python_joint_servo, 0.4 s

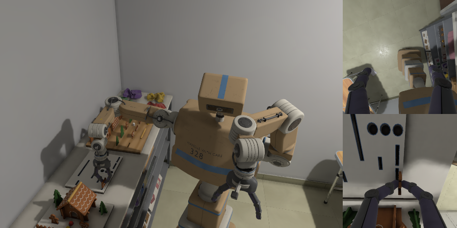R joints 30 91 -37 112 -77 -1 5, 266 -511 60, 8 5 -100, -28 96 3, 1, tips 0 -9 146, 0 9 146. L joints 156 -2 -147 74 -64 77 -122, 399 187 400, 0 0 -100, 0 -100 0, 126, tips 0 75 146, 0 -74 147. Torso joints 537. Base. Camera 1021 246 1094, -77 -38 -51, -46 89 3
right.servo_j([0.527, 1.595, -0.646, 1.961, -1.350, -0.014, 0.095])
right.gripper.move(0.001)
right.move_thumb(0.000, -0.009, 0.146)
right.move_index(0.000, 0.009, 0.146)
left.servo_j([2.724, -0.031, -2.559, 1.291, -1.122, 1.340, -2.133])
left.gripper.move(0.126)
left.move_thumb(0.000, 0.075, 0.146)
left.move_index(0.000, -0.074, 0.147)
torso.move(0.537)
base.move(0.000, 0.000, 0.000)

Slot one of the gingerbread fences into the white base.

right.servo_j([0.513, 1.586, -0.660, 1.921, -1.325, -0.023, 0.057])
right.gripper.move(0.000)
right.move_thumb(0.000, 0.001, 0.141)
right.move_index(0.000, -0.007, 0.139)
